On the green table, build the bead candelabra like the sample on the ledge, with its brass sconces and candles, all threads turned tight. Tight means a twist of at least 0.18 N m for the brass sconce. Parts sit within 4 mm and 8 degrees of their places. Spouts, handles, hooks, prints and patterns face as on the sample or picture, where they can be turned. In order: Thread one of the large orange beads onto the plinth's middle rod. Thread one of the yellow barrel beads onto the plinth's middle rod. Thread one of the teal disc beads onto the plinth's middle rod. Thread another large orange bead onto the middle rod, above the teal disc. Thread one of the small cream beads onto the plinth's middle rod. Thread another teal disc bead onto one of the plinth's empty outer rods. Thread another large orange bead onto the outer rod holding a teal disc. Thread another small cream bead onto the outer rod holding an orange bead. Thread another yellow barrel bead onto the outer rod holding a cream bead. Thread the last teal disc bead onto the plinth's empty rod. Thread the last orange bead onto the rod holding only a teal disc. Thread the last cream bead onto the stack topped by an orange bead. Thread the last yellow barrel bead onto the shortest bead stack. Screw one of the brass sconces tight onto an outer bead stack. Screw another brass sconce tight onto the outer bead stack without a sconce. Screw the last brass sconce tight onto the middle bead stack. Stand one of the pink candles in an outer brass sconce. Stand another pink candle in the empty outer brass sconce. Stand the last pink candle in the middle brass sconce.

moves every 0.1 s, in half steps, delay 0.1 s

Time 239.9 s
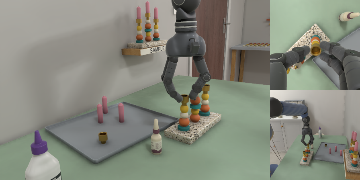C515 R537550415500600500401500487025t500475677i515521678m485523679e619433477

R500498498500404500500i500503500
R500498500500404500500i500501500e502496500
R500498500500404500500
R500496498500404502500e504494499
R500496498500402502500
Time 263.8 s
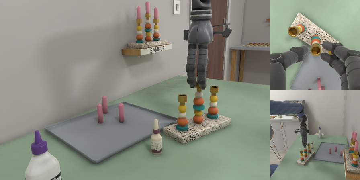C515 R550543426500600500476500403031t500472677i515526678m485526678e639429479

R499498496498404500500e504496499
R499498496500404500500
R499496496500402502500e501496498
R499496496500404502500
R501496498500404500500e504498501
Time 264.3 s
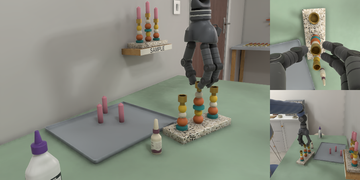C515 R550543426500600500562500421031t500472677i515526678m485526678e639427478

R501498498500404500500
R499498496498404500500e502498500
R499498496498404500500
R501496496500402500500e502496500
R503496495500404502500
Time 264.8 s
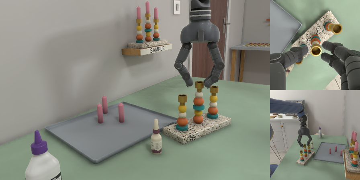C515 R549543426500600500600500490031t500472677i515526678m485526678e639426478

R501496496500404502500e506496499
R501498498500404500500
R501496496500404500500e502496500
R503498495498404500500
R503498497498404500500e504498499
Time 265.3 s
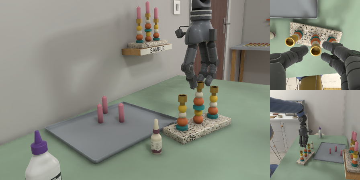C515 R550543425500600500569500573031t500472677i515526678m485526678e639424477

R503498497500404500500
R501494498500404500500e504496499
R501496498500402500500
R502496500500406500500e504496499
R504498499500416500500
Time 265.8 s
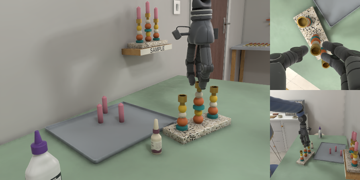C515 R550542425500600500485500599031t500472677i515526678m485526678e639422476

R501498498498432500500e506498500
R501498498498462500500
R500496498
hold
hold
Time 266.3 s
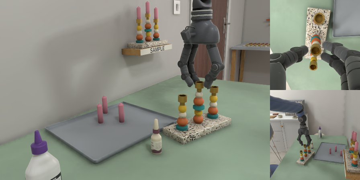C515 R550543425500600499440501580031t500472677i515526678m485526678e639421476

R501498498502502501500t500505500i500494500m500496501
R501498498502506501500m500491501
R501498498500508500500t500505500m500496500
R501498498500510500500t500505500i500494500m500494500
R501498498500520500500t500501500i500499500m500498500
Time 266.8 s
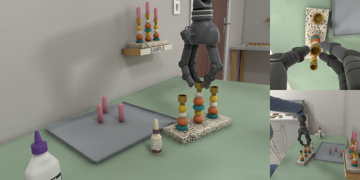C515 R550543425500600500444500583021t500477677i515521678m485520678e639421476

R501496496500532500500t500503499i500497499m500496499
R499496496500558500500t500505498i500496498m500495498e500504502
R499498496502582500500
R500496498502594500500t500506498i500496499m500495499
R500496498500594500500e505512505
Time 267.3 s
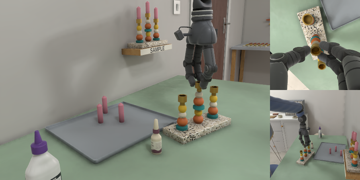C515 R550543425500600500492500600017t500479676i515519678m485517678e639422476

R500496498500594500500
R500496498502596500500e501508504
R500498498502596500500
R500496498502596500500e501510506
R500496500500594500500
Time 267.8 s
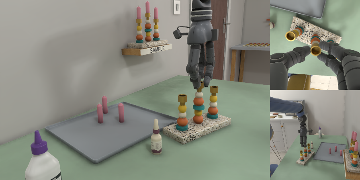C515 R550543425500600500573500568016t500479676i515518678m485517678e639424477

R502498500500594500500e505510505
R502498500500596500500
R501496498502596500500e501510504
R501496498502596500500
R501496498502596500500e505508505
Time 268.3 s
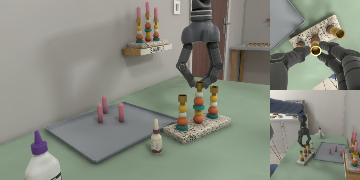C515 R550543425500600500600500495016t500479676i515518678m485516678e639426478

R502496500500596500500
R502496500500594500500e505510505
R504498499500594500500
R503496497502594500500e503508503
R503496497501594498500
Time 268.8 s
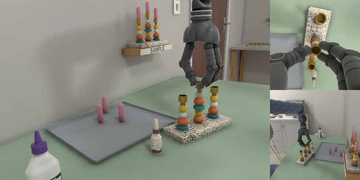C515 R550543426500600500551500414016t500479676i515518678m485516678e640428479

R501496498500596500500e502508501
R501496498500596500500
R503496497500594500500
R503498497502594500500e503510503
R503496495502594500500
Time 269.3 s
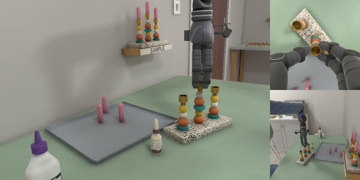C515 R551543426500600499473499404016t500479676i515518678m485516678e640430479

R503496495500596500500e502508501
R501496496500596500500
R501496498500596500500e503510503
R501496496500596500500
R501496496500594500500e505508503
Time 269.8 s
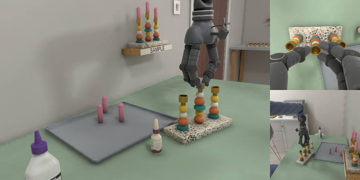C515 R551543425500600500408500461016t500479676i515518678m485516678e640430480

R501496496502592500500
R501496496502584500500
R499496496500568500500e503506503
R501496498500538500500
R501496498500512500500
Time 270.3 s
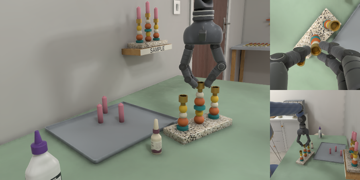C515 R551543425500600500408500538016t500479677i515518678m485516678e640431480

Rm500497499
Rt500504499i500498499m500498499
Rt500503499
R500496498500496500500t500501500i500499500m500499500
R500496498500492500500t500499500i500501500m500501500
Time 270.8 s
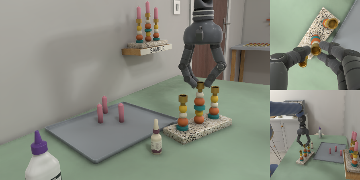C515 R551543425500600500410500543016t500479677i515519678m485517678e640431480

R500496498500482500500t500498500i500502500m500502500
R500496498500466500500t500497500i500504500m500504500
R501498498500438500500t500496500i500505500m500506500e504498499
R501498498500416500500t500494500i500506500m500509500
R501496498500406500500t500497500m500506500
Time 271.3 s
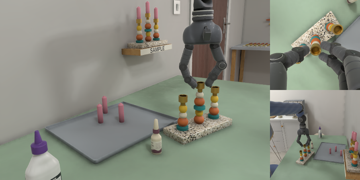C515 R551543425500600500400500499027t500474677i515524678m485523678e640431480

R500498500500404500500e504498501
R500498500500404500500
R500496498500404500500e502500501
R500496498498404500500e506500500
R500498498498404500500
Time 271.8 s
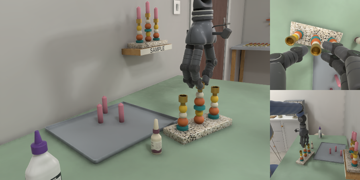C515 R551543425500600500432500426032t500472677i515526678m485526678e640430479

R500498498500404502500e504498499
R500496498500404502500
R500496498500404500500e500498500
R500498498500406500500
R499498496500406500500e500496500
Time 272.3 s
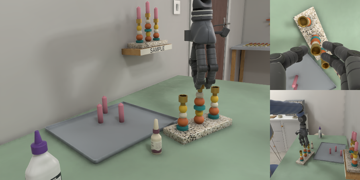C515 R550543425500600500524500403032t500472677i515526678m485526678e640428479

R501498496500404500500
R499496496500404500500e502496500
R499496496500404500500
R499496496500404500500e504496501
R501498496498404500500
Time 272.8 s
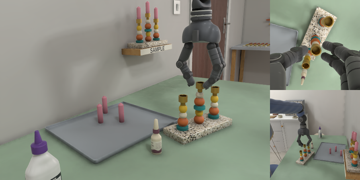C515 R550543425500600500591500459032t500472677i515526678m485526678e639426478

R501498496498404500500e504496499
R501498498500404502500
R501496498500406502500e504496499
R501496496500406500500
R501496496500404500500e502498500
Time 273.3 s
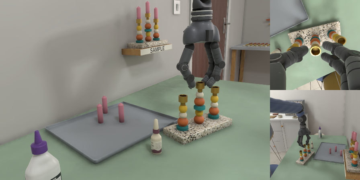C515 R550543425500600500589500546032t500472677i515526678m485526678e639424477

R501498496498404500500
R503496497498404500500e506498499
R503496497500404500500
R501496498500404502500e504496499
R501498498500404500500
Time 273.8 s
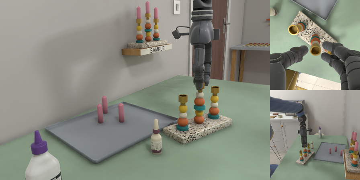C515 R550543424500600500528500596032t500472677i515526678m485526678e639423476

R503498497500404500500e504498499
R503498497498406500500
R501496498498418500500e506500500
R502496500500436500500
R500496498500464500500
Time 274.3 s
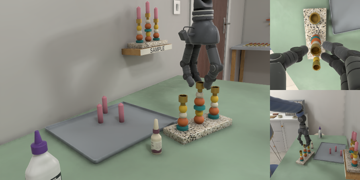C515 R551543425500600500448500586032t500472677i515526678m485526678e639421476

hold
R501498498
hold
hold
R500496498502504501500t500503500i500498500m500498500
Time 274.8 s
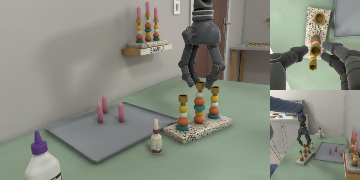C515 R551543425500600500440500580032t500472677i515526678m485526678e639421476

R500496498502506501500t500506500i500495500m500494500
R501498498500508500500
R501498498500510500500t500506500i500495500m500494500
R500498498500518500500t500505500i500495500m500494500
R499498496500532500500t500501500i500495500e502502501
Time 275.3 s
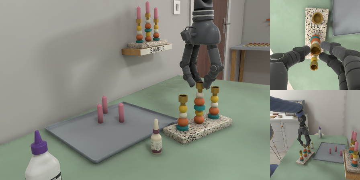C515 R551543425500600500446500584020t500478677i515521678m485520678e639421476

R499498496500558500500t500504498i500498499m500498499
R499496496502582500500t500506497i500497498m500497498
R500498498502592500500e499510504
R500498498500596500500t500507498i500495499m500495499
R500496498500596500500i500496499m500496499e503508505
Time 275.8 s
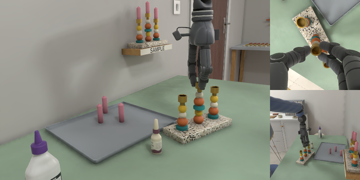C515 R550543424500600500519500598016t500480676i515519678m485518678e639423476

R501496498502596500500
R501496498502594500500
R501496498500594500500e505512505
R500496500500596500500
R500496500502596500500e503508503
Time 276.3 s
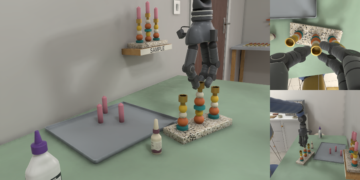C515 R550543425500600500583500555016t500480677i515519678m485518678e639424477

R502498500502596500500
R501496498500596500500e505510505
R501496498500596500500
R502496500502596500500e503510505
R502496500502594500500
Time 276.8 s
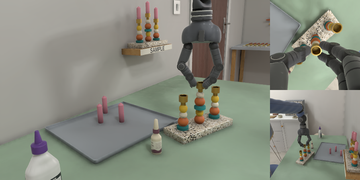C515 R550543425500600500592500460016t500480677i515519678m485518678e639426478

R501496498500594500500e507510504
R503496497500594500500
R503496497500596500500e507510504
R501496498500596500500
R501496498501596498500
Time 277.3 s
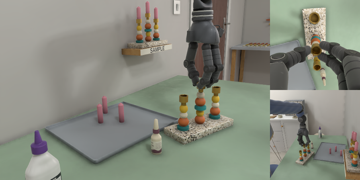C515 R551543425500600500535500406016t500480677i515519678m485518678e640428479

R501496498501594498500e501508504
R503496497500596500500
R503496495500596500500e507508504
R503496497500596500500
R501496496502594500500e503506503
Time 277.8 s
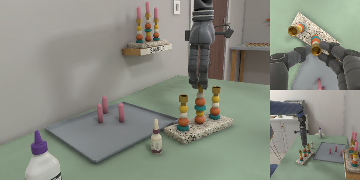C515 R551543425500600499441499419016t500480677i515519678m485518678e640430480

R501496496502596500500
R501496496500596500500e505508503
R501496496500594500500
R501496496500594500500
R501496496502592500500e501508504
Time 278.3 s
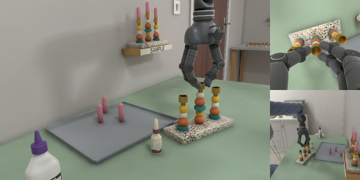C515 R551543424500600500400500495016t500480677i515519678m485518678e640431480

R501496498502584500500
R501496498500568500500e504504501
R501496498500538500500
R501496498500512500500
R500496498500502500500
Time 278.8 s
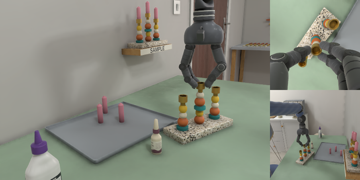C515 R552543424500600500410500543016t500480677i515519678m485518678e640431480

hold
Rt500504499i500497499m500497499
R501496498500496500500t500501500i500499500m500499500
R501496498500492500500t500499500i500501500m500501500
R500496498500482500500t500498500i500502500m500503500
R500496498500466500500t500497500i500504500m500504500
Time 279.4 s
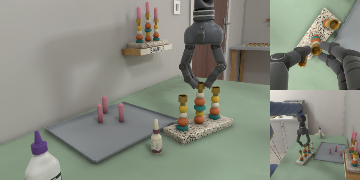C515 R551543424500600500408500539018t500479677i515520678m485518678e640431480

R500498498500438500500t500495500i500505500m500506500e502502501
R500498498500416502500t500494499i500505500m500506500
R500496500500406502500e508498500
R502496500500404500500
R500496498500404500500e502498500
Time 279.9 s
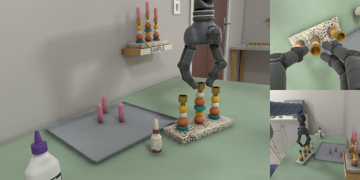C515 R551543425499600500404499472031t500472677i515526678m485525678e640430480

R500498498500404500500
R500498500500404500500e502498500
R500498500500404500500t500501500
R500496498500404500500e502498500
R500496498500404500500
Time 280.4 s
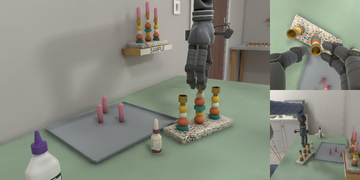C515 R551543425500600500463500407032t500472676i515526678m485526678e640429479

R500496498500404500500e502498500
R500498498500404500500
R499498496500404500500e498496499
R499498496498404500500
R499496496498404500500e504496499
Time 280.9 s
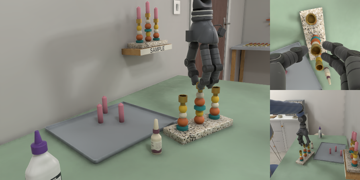C515 R550543425500600500549500413031t500473676i515526678m485526678e639428479

R499498496500404500500
R499496496500404502500e499494496
R501496496500404500500
R503496495500404500500e502496500
R501498496498404500500
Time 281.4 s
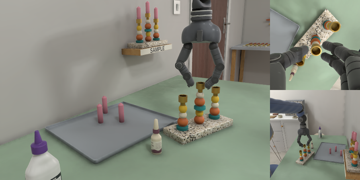C515 R550543425501600500597499476031t500473676i515526678m485526678e638425478

R501498496498404500500e504498501
R501498498500406502500
R501496496500404502500e504496499
R501496496500404500500
R501496498500406500500e504498499
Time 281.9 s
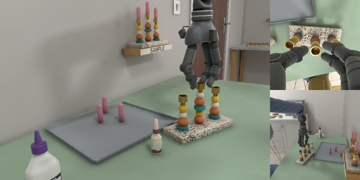C515 R550543424500600500579500562031t500473676i515526678m485526678e638424477

R503498497498404500500
R503498497498404500500e508498500
R501496498500404500500
R501496498500406500500
R503498497500408500500e504500501
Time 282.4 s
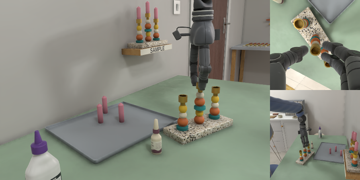C515 R551543424500600500501500600031t500473676i515526678m485526678e639422476

R504498499500416500500
R501496498500434500500
R500496498500464500500e507500502
hold
hold
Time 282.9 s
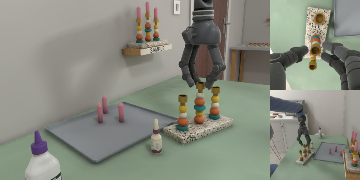C515 R551543424500600500440500580031t500473676i515526678m485526678e639421476

R501498498500504500500t500501500i500498500m500498500
R501498498500506500500t500509500i500495500m500495500
R501498496500508500500
R501498496500512500500t500504500i500495500m500495500
R500498498500520500500t500499500i500495500m500494500
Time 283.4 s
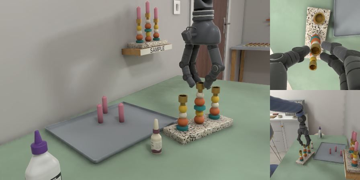C515 R551543424500600500444500583021t500479677i515522678m485522678e639421476

R500498498500532500500t500498500i500495500
R499498496500558500500t500504499i500499499m500499499e503506503
R501498496502582500500t500507498i500498498m500498498
R501498496502592500500t500507498e501508504
R500498498502596500500i500497499m500496499
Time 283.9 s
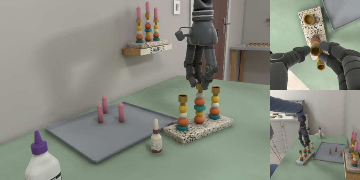C515 R551543424500600500492500600017t500480676i515519677m485519678e638422476

R500496498500596500500e503510505
R500496498500596500500
R500496500502596500500
R502498500502596500500t500505499i500496499e503510503
R501498498502594500500
